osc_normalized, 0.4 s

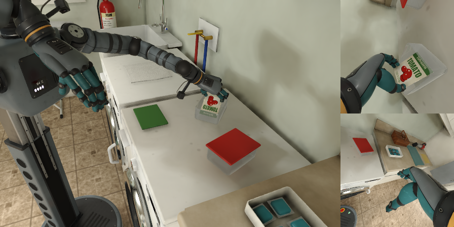R 347 -92 355, 0 0 -100, 100 0 0, 96, tips 15 -12 123, 21 106 124, 4 106 125, -13 107 122, -28 104 102. L 532 473 83, 3 63 -77, -100 4 0, 61, tips 15 -9 125, 24 -84 125, 7 -86 125, -10 -42 56, -22 -42 51. Camera 724 -445 646, -33 74 -58, 91 41 1

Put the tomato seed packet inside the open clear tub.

[0.000, 0.000, 0.000, 0.000, 0.000, 0.000, -1.00, 0.000, 0.000, 0.000, 0.000, 0.000, 0.000, 0.000, 0.000, 0.000, 0.000, 0.000, 0.000, 0.000, 0.000, 0.000, 0.000, -0.021, -0.059, 0.000, 0.000, 0.000, 0.03, 0.000, 0.000, 0.000, 0.000, 0.000, 0.000, 0.000, 0.000, 0.000, 0.000, 0.000, 0.000, 0.000, 0.000, 0.000]
